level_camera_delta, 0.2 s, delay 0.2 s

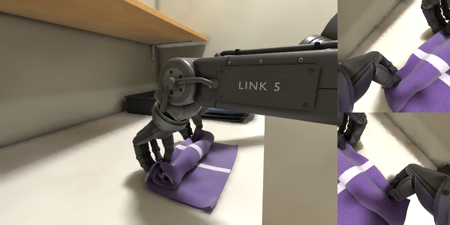R 54 192 489, 2 100 -10, -94 5 34, 3, tips 14 24 104, 18 40 105, 4 39 105, -11 39 103, -23 40 91. L -22 194 354, 9 100 4, 79 -5 -62, 3, tips 14 -26 104, 18 -42 105, 3 -40 106, -11 -39 103, -24 -40 92. Base. Camera 220, 0 22 97, 100 1 0

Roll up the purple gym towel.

R506479497512503535497t505543476i496477485m501488492r500500499 L507479496523497529497t505457475i496526485m502514491r500501499l500500500 B500500500
